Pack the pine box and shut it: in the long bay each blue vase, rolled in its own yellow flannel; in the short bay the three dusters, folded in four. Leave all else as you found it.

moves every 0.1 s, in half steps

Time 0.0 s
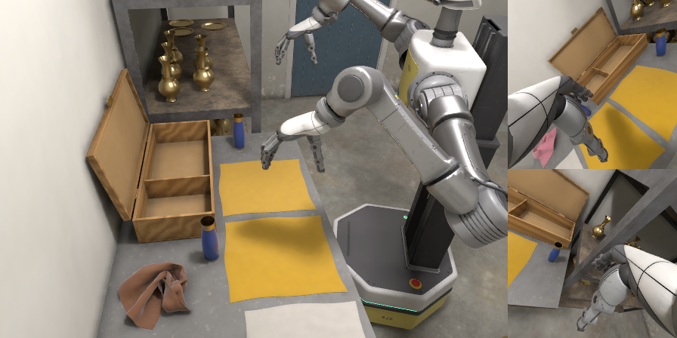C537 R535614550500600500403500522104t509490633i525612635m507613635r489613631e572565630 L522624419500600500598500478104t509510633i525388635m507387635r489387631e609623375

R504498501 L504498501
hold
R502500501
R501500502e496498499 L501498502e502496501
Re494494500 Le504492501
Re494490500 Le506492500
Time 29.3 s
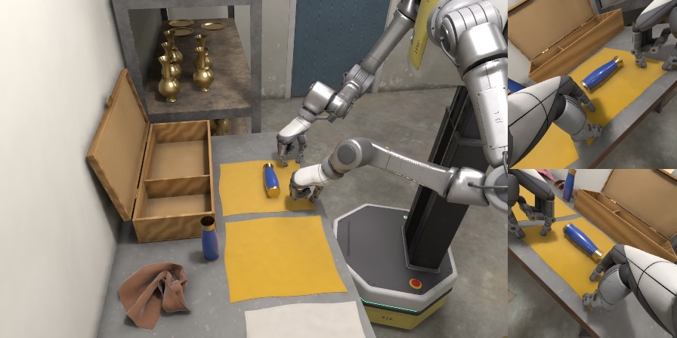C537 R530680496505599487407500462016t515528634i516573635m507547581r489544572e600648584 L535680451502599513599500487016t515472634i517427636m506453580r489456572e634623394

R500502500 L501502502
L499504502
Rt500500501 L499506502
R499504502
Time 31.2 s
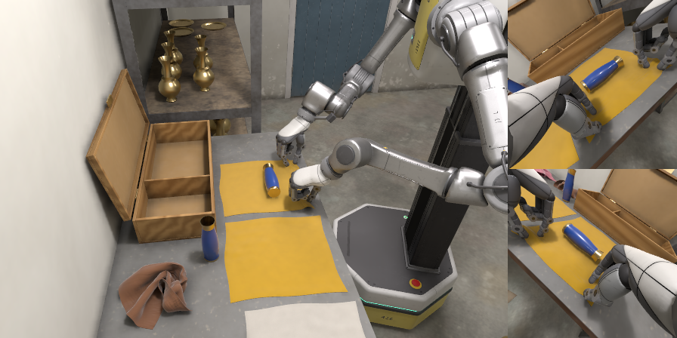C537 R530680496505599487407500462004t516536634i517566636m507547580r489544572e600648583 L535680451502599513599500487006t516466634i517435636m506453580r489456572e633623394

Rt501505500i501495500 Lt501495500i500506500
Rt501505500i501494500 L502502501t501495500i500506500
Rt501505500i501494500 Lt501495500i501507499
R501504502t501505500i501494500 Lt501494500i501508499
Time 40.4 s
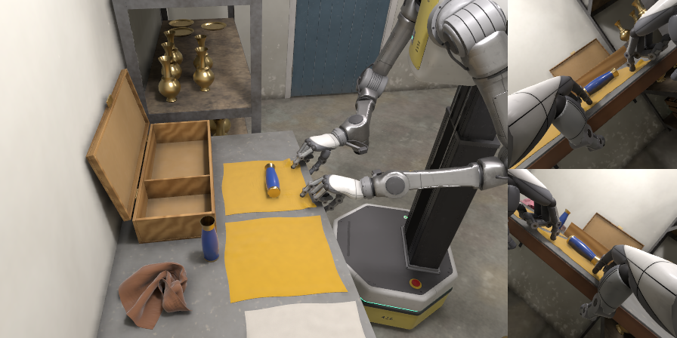C537 R540687495447582478424443469046t512509634i516595636m507547580r489544571e618655595 L545687455443582509581558489046t512492634i516406636m507453580r489456571e677642443

R501502502i500497500 L502500501
Ri500497500 L502502501
Li501502500
R500504500 L502502501
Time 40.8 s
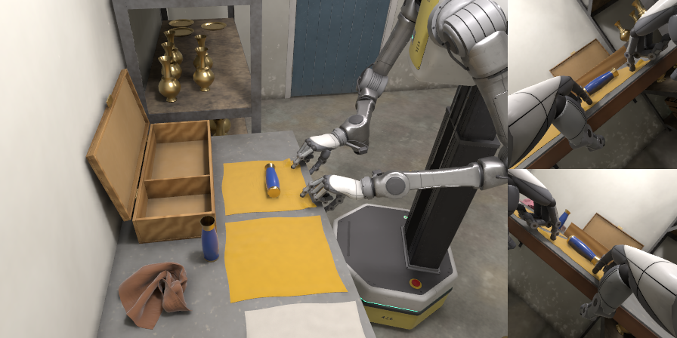C537 R541687495447582478424442469046t512509634i516595635m507547580r489544571e618655595 L545687454443582509581558489047t512492634i516405636m507453580r489456571e677642443

Ri500496500 L500504500
Li500503500
Ri501495500 Li500504500
hold
Ri501494501 Li500505500
Ri500494501
L502500501
Ri500493500
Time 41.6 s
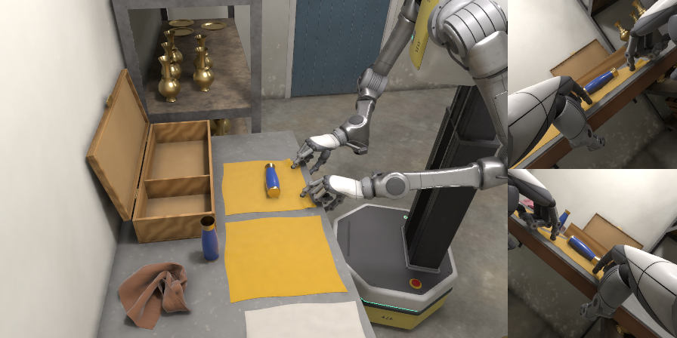C537 R540687495446581478425442469046t512509634i516595636m507547580r489544571e618655595 L545687454443582509581558489047t512492634i516405635m507453580r489456571e677642444

R501502502 Li500505500
R503502503 L502502501
R506504502 L506502502i500506501
R510504503 L511500503
R514502502 L516500503
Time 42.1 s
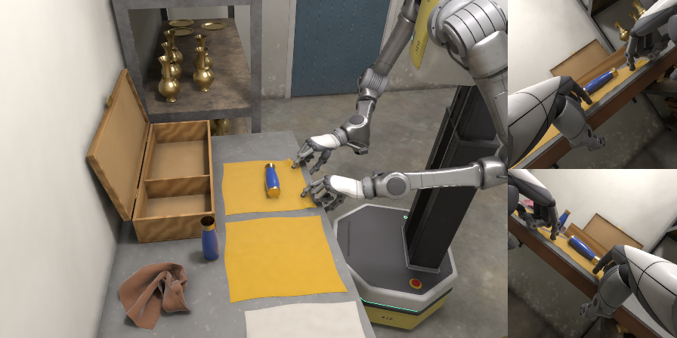C537 R541687495446582478424442469046t512509634i516595635m507547580r489544571e619656595 L546687455443582509581558489047t512492634i516405635m507453580r489456571e678641444

R518502503i501492500 L518502503i501507500
R520502504i502492501 L520502504
R522504504 L522502504498498499500i501508500
R522504503501498498500i501492501 L522502503
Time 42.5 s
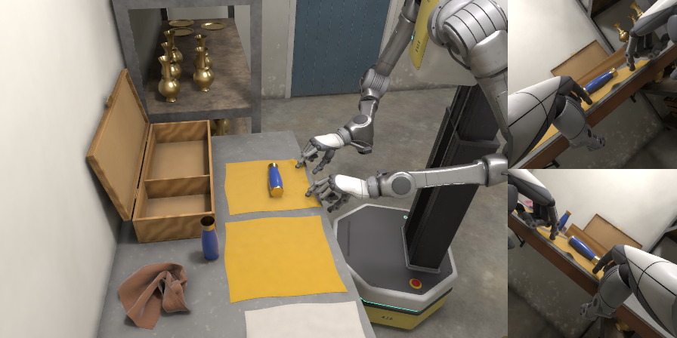C537 R545687496446582478424442469047t512509634i516596636m507547580r489544571e621656596 L550687455443581508581558489047t512492634i516405635m507453580r489456571e682640447

R520502502i501490500 L522500503
R520502504 L522502503
R518504503i501490500 L520502504501500498500
R516506503 L516502503
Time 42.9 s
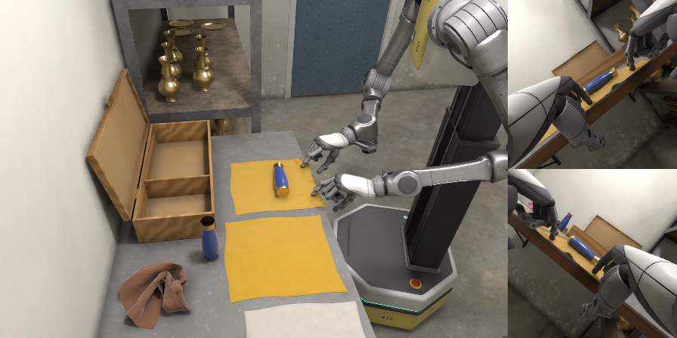C537 R549687496447582478425442469046t512509634i517594635m507547580r489544571e624657597 L554687456443581508581558489046t512492634i516406635m507453580r489456571e685638449

R512504502 L512502502i501507500
R510504503i500491500 L508502502
hold
Ri500490500 Li501507501
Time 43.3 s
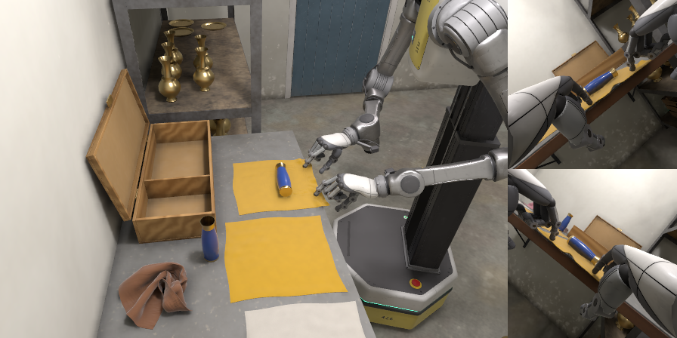C537 R550687496447582478425442469046t512509634i516594635m507547580r489544571e625657598 L555687456443582508581558489046t512492634i516407635m507453580r489456571e686637449

L502502501
hold
Rt500501500i500495500 Lt500499500i500503500
R502504501t501504500i500499500 L501504502t501496500i500499500
hold
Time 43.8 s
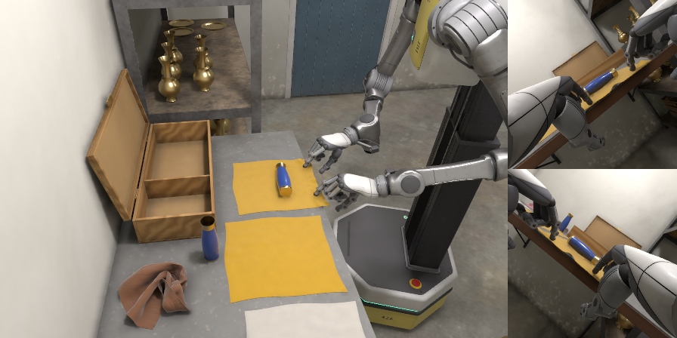C537 R550687496447582478425442469045t512510634i516595635m507547580r489544571e625657598 L555687456443582508581558489045t512491634i516405636m507453580r489456571e686637449

Rt500504500i500499500 L501502502t501496500i500499500
Rt500504500 Lt501496500i500499500
hold
R500502500501500498500t500503500 Lt500497500
hold
Lt500498500
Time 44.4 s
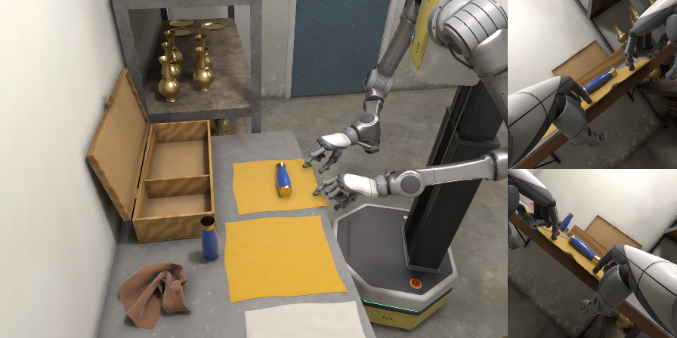C537 R551687496447582478424443468040t513516634i516596635m507547580r489544571e625657598 L556687456443582508581557489040t513484634i516402635m507453580r489456571e686637449

hold
Rt500501500
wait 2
Rt499496500 Lt500499500
Rt500502500i501492501m500500499 Li500505500m500500499
Rt500497500i501497500m499500500 Lt499503500i500501500m499500500
Rt500501500i500494500m499500500 Lt500500501i500504500
Rt500501500i500499500m500500501 Lt500499500i500505500m500500501
Rt500501500m501500500 Lt500499500
Li500506500
Rt500501500 Lt500500499i500506500
Lt500499500
Li501501500
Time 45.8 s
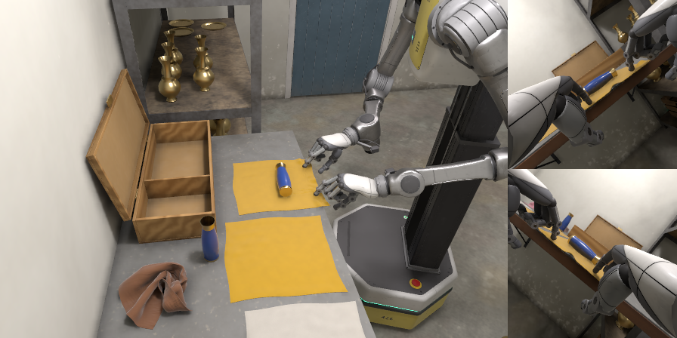C537 R551687496447582478424443468039t513516634i516597635m507547580r489544571e625657598 L555687456443582508581558489038t513483634i516405635m507453581r489456571e686637449

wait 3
Rt500501500i501492501
Rt500510499i501484500m500500497r500500498
Rt501518497i502476499r500500497
Rt500517497i502475498m500500496r500500497 Li500507501m500500499
